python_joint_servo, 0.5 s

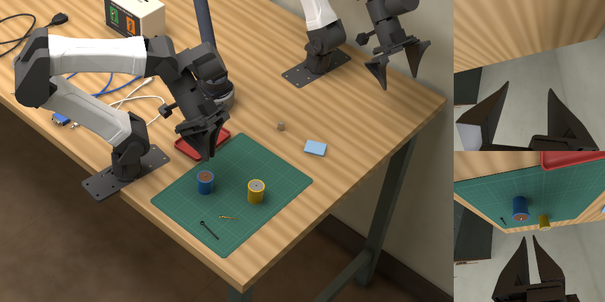R joints 61 -45 143 53 124 42, 201 -187 99, 68 9 -73, -16 99 -3, 14. L joints 0 -40 140 36 86 -21, 303 303 122, 70 -7 -71, 31 93 21, 75. Camera 1034 -907 1256, -51 47 -72, 65 76 5
right.servo_j([1.071, -0.792, 2.494, 0.934, 2.161, 0.741])
right.gripper.move(0.014)
left.servo_j([0.009, -0.700, 2.436, 0.631, 1.508, -0.368])
left.gripper.move(0.075)

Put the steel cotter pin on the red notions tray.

right.servo_j([0.888, -0.831, 2.621, 0.818, 2.054, 0.629])
